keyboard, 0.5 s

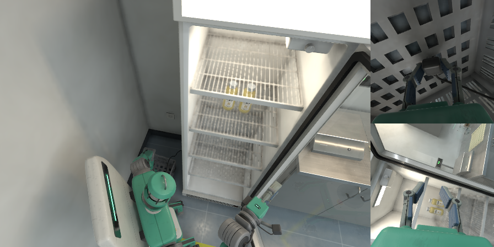R 309 740 266, 75 0 67, 8 99 -9, 37. L -300 2121 911, 23 95 21, 39 -29 88, 36. Base. Camera 2168, 0 81 59, 100 0 0

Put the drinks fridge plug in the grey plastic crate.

L> z28
